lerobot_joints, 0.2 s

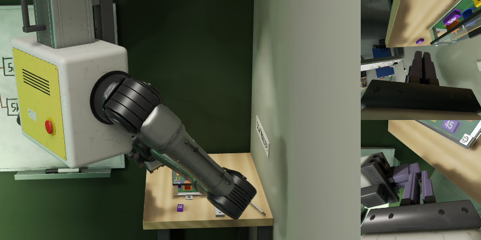R joints 41 15 -89 123 10 -73 -72, 313 115 119, 41 57 -71, 5 -79 -61, 8. L joints 10 53 -43 129 66 -54 -62, 327 145 100, 11 -69 -72, 91 -22 35, 2. Torso joints 456. Base. Camera -624 -1296 884, 56 75 -34, 80 -61 -2
{"right_j1.pos": 40.9, "right_j2.pos": 15.3, "right_j3.pos": -88.8, "right_j4.pos": 123.2, "right_j5.pos": 10.1, "right_j6.pos": -72.9, "right_j7.pos": -72.2, "right_grip.pos": 9, "left_j1.pos": 10.3, "left_j2.pos": 52.9, "left_j3.pos": -43.2, "left_j4.pos": 129.1, "left_j5.pos": 65.5, "left_j6.pos": -54.2, "left_j7.pos": -62.0, "left_grip.pos": 3, "t1.pos": 455.6, "forward.pos": 0.0, "left.pos": 0.0, "turn_left.pos": 0.0}

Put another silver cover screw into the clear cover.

{"right_j1.pos": 40.9, "right_j2.pos": 15.3, "right_j3.pos": -88.8, "right_j4.pos": 123.2, "right_j5.pos": 10.1, "right_j6.pos": -72.9, "right_j7.pos": -72.2, "right_grip.pos": 0, "left_j1.pos": 10.3, "left_j2.pos": 52.9, "left_j3.pos": -43.2, "left_j4.pos": 129.1, "left_j5.pos": 65.5, "left_j6.pos": -54.2, "left_j7.pos": -62.0, "left_grip.pos": 16, "t1.pos": 455.6, "forward.pos": -0.1, "left.pos": 0.0, "turn_left.pos": 0.0}
